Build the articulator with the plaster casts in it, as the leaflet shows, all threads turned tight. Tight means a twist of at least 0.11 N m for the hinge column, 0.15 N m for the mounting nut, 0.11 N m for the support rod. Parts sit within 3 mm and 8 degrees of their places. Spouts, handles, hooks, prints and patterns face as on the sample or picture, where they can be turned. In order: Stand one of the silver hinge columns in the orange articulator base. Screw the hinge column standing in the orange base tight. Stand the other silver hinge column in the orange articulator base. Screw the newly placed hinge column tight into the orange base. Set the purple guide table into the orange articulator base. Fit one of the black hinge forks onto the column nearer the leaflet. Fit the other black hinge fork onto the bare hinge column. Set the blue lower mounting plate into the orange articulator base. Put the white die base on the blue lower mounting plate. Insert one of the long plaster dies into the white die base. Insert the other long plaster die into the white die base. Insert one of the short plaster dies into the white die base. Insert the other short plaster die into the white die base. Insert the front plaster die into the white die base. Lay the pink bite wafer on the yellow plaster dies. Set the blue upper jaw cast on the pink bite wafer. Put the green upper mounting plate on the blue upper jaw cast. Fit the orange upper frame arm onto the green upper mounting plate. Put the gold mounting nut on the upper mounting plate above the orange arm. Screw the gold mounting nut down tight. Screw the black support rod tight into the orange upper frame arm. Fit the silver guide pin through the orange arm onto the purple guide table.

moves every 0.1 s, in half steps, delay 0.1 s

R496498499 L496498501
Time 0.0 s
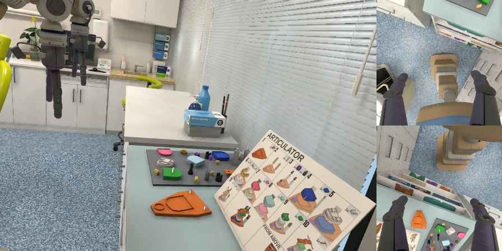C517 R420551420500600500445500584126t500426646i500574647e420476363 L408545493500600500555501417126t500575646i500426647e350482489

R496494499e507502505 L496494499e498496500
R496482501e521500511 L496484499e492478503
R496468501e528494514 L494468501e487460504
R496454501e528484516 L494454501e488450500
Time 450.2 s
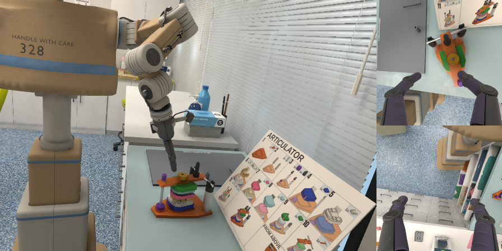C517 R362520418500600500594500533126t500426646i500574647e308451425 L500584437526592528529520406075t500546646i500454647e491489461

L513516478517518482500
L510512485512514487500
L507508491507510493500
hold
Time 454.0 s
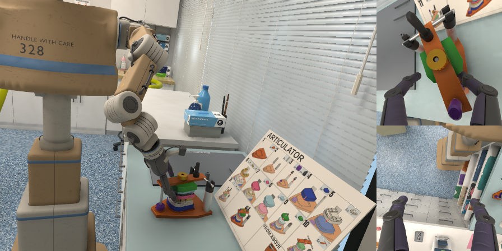C517 R362520418500600500594500533126t500426646i500574647e308451425 L504606434543583535518531406075t500546646i500454647e473513451

L499498506
L501498506
hold
hold
L499496506
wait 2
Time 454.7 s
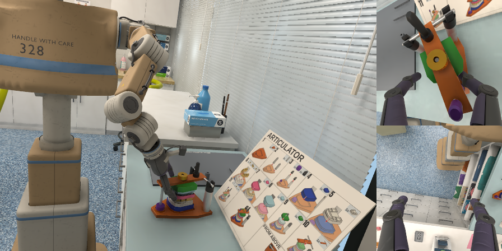C517 R362520418500600500594500533126t500426646i500574647e308451425 L504606434543583535518531406076t500546646i500454647e473513452

L501498506
hold
hold
L501496506
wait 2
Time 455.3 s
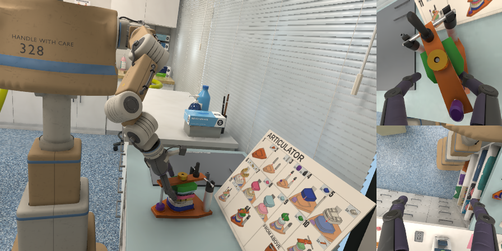C517 R362520418500600500594500533126t500426646i500574647e308451425 L504606435543583535517530406076t500547646i500454647e474513452

hold
L501498508
hold
hold
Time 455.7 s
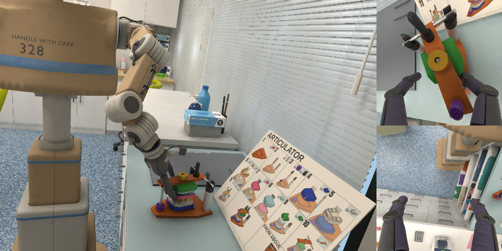C517 R362520418500600500594500533126t500426646i500574647e308451425 L505606435543583535518530406076t500547646i500454647e474513452

hold
hold
L499496504
L498496502t500498500
L494496497
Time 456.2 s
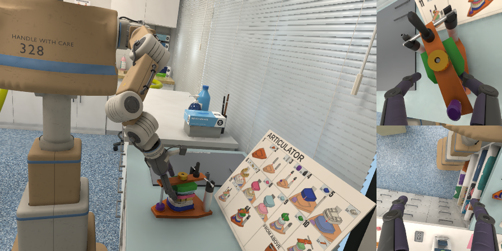C517 R362520418500600500594500533126t500426646i500574647e308451425 L505606435543583535518530406076t500547646i500454647e474513452

L493494493t500499500
L493488489
L498478488t500501500
L501468490
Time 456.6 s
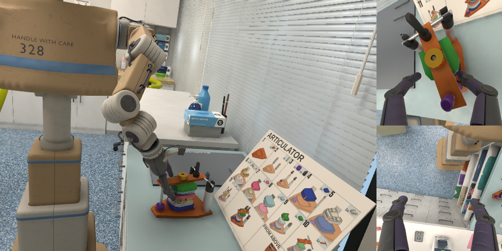C517 R362520418500600500594500533126t500426646i500574647e308451425 L503604432543583535518531406075t500546646i500454647e471514451

L503456494
L502446498
L502436502
L499434506500498500500
